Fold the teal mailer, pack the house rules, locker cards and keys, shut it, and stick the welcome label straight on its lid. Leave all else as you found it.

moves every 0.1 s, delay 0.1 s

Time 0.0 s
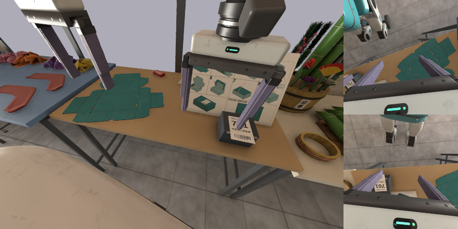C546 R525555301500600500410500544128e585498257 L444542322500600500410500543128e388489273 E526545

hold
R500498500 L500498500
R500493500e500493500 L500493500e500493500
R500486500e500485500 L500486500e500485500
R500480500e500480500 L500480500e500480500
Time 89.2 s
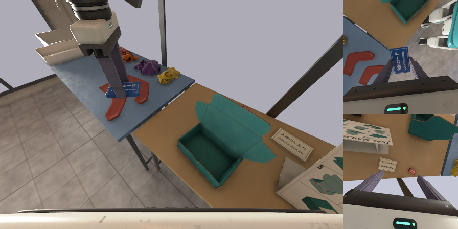C550 R643552315479597515439475575122e635525243 L462557322500600500510500400059e401497279 E500550

R518544504492538499500
R510554502494539498500
R505559500494539497500
R502560500494539498500
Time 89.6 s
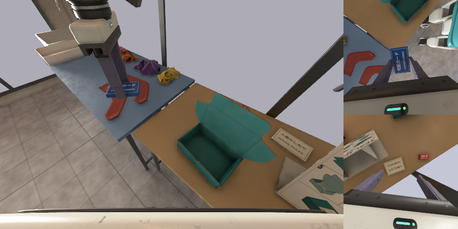C550 R650572316488598513491486599122e636529241 L462557322500600500510500400059e401497279 E500550

R501560500494539498500
R502560499494539498500
R502560498494539499500
R501558498494537499500
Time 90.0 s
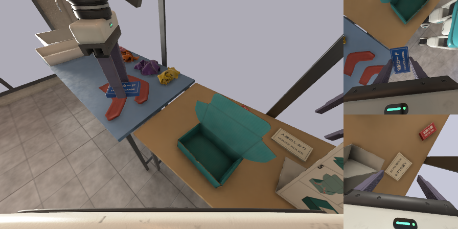C550 R651599316497600507547495588122e637534238 L462557322500600500510500400059e401497279 E500550

R500549499495532499500
R500537499496524499500e497500513 Le500500500
R501520499498513499500
R501505500
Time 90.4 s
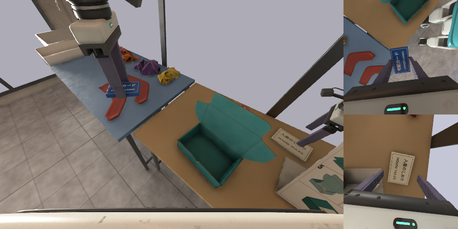C550 R651618315500600499579500561122e636535243 L462557322499600500510500400059e401497279 E500550

R500500499500501500500
hold
hold
R498513500
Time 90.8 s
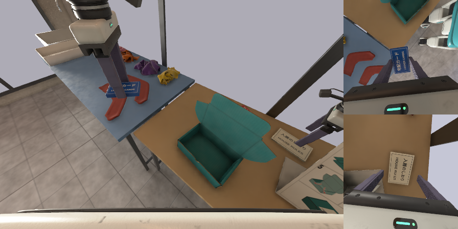C550 R651618315500600499581500559122e636535244 L462557322500600500510500400059e401497279 E500550

R496527499
R497533499
R498531500
R499525500
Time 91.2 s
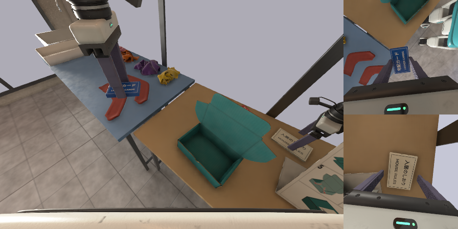C550 R650629315500600499580500559122e636537245 L462557322500600500510500400059e401497279 E500550

R500518500
R500509500
R500503500
hold
